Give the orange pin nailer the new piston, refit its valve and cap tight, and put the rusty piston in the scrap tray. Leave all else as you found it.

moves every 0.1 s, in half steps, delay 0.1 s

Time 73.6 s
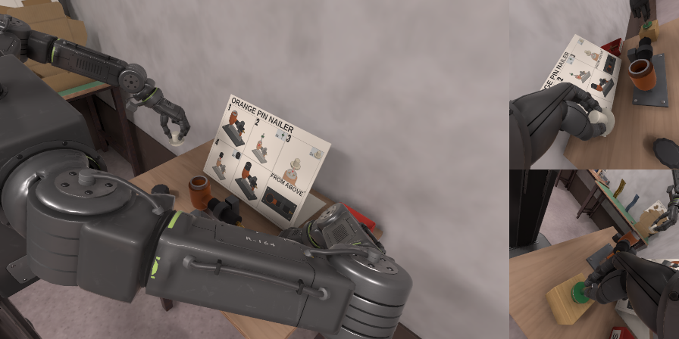C539 R521669373500600501414500551004t512530605i520543606m505550606r492533550l482533546e530586302 L442641466500600500400500500018t513477604i520448605m506446605r492464547l481465542e352566455

R499472498
R499450498 Lt500493498i499503499m500502499r500500501l501500501
R499436498m500494497r499501499l500501499 Ll501501501
R497430497 Li499504499r500500502
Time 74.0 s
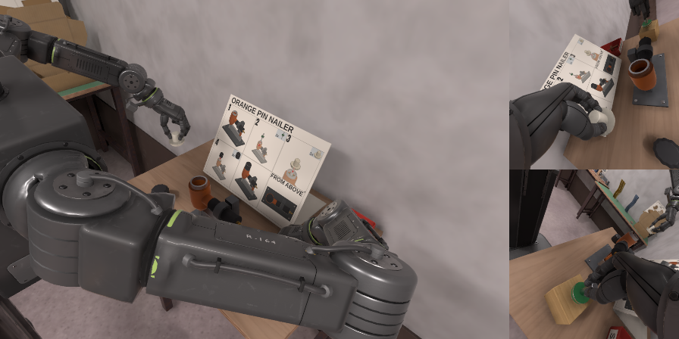C539 R521664373500600501414500551004t513531605i520544606m505550606r492534549l482534545e531582300 L442641467500600500400500500018t514477604i520448606m506446605r492464547l482465543e352567455

R499428498 Lt500494499l500501501
R499432498
R499444498
R499458498e502480496
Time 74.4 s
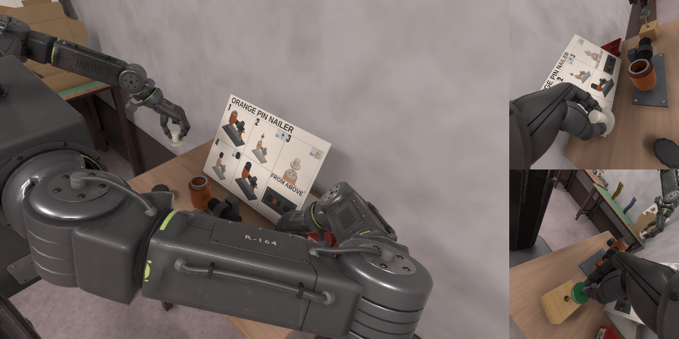C539 R521652373501600501414500551004t513531605i520543606m506550606r491535549l482535544e531577297 L442641466500600500400500500018t513478604i520448606m506446605r492464549l482466544e352567455

R499474498e502486499
Re502490506
hold
hold
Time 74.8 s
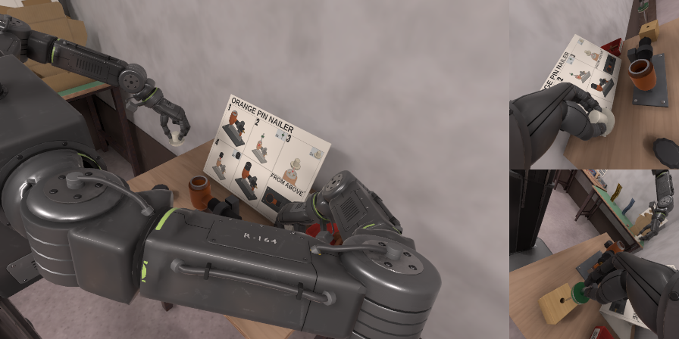C539 R521648373500600501414500551004t513531605i520543606m506550606r491535549l482535544e531575296 L442641466500600500400500500018t513478604i520448606m506446605r492464549l482466544e352567455

hold
R485484513500510500500
R468470530500520500500
R446450551501532502500
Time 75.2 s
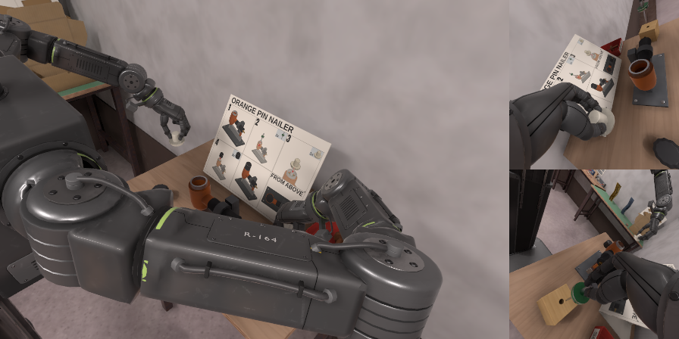C539 R520647374500600500415500553004t513531605i520543606m506550606r491535549l482535544e531575296 L442641466500600500400500500018t513478604i520448606m506446605r492464549l482466544e352567455

R430436566501542502500
R419428577501548502500
R414424581501552502500e509452548
R410428585503556500500e506442569
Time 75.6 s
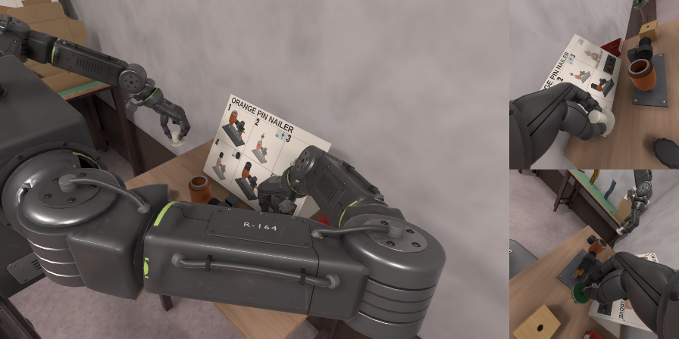C539 R507635387500600500434500575004t513531605i520543606m506550606r491535549l482535544e532569301 L442641466500600500400500500018t513478604i520448606m506446605r492464549l482466544e352567455

R407434588503558500500
R404450590503562500500
R401462593503566503500
R396478597504570502500
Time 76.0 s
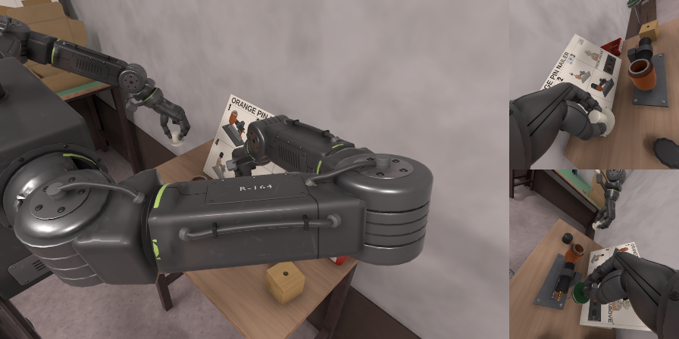C539 R493626401501600500460500591004t513531605i520543606m506550606r491535549l482535544e533561313 L442641467500600500400500500018t513478604i520448606m506446605r492464549l482466544e352567455

R396486600504572502500
R396490603506572500500
R399492600507572499500t502509498r500501499
R405494589507566499500e422526649
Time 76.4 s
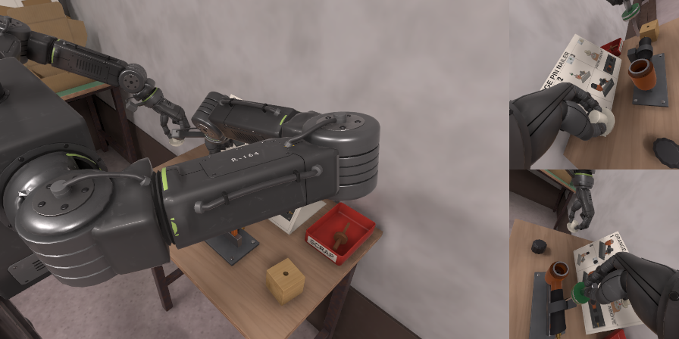C539 R475624418500600500500500600004t513531605i520543606m506550606r491535549l482535544e528563337 L442641467500600500400500500018t513478604i520448606m506446605r492464549l482466544e352567455

R418496573504558499500e418508628
R442506549504540499500e432490593 Le503500503
R467520529502526499500e453498559
R486532512e474506528
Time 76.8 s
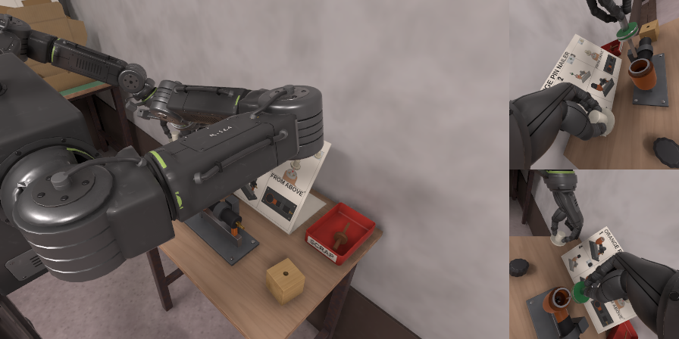C539 R461625431501600502532497595004t513531605i520544606m506550605r491536548l482535544e513564361 L442641467500600500400500500018t513478604i520448606m506446605r492464549l482466544e352567455

R497536503
R500538497
R500534497
R500524497
